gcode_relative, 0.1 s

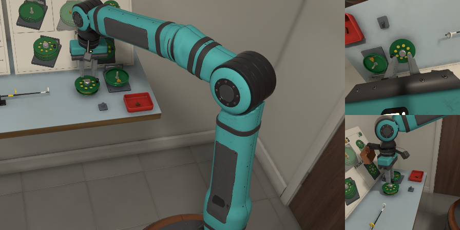R 466 502 79, 1 0 -100, -40 92 0, 27. Camera -626 282 1030, 71 -6 -70, 8 -98 16

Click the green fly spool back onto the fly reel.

G91 G1 X0.3 Y-0.3 Z-10.6
